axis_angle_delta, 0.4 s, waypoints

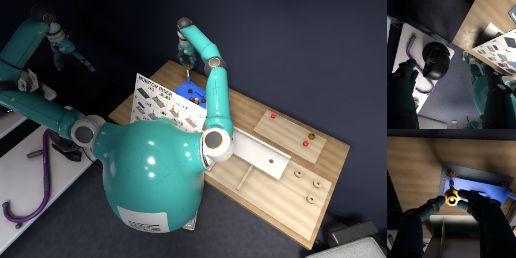R 605 -32 1029, 0 0 -100, -39 -92 1, 22, tips 0 -20 144, 12 19 146, -12 19 146. L 331 410 1217, -1 -1 -100, 0 -100 1, 126, tips 0 75 145, 12 -74 147, -12 -74 147. Base. Camera -335 -225 1876, 53 10 -84, 14 -99 -3

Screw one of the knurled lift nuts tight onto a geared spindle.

right position: 0.2 -0.2 -1.1; rotation: 0.00 0.01 -1.00 52.1; gripper: 0.8; thumb: 0.0 0.4 -0.1; index: 0.0 -0.4 0.0; middle: 0.0 -0.2 0.0
left position: 0.1 0.0 -0.1; rotation: 0.10 0.99 -0.08 0.1
base: 0.0 0.0 0.0
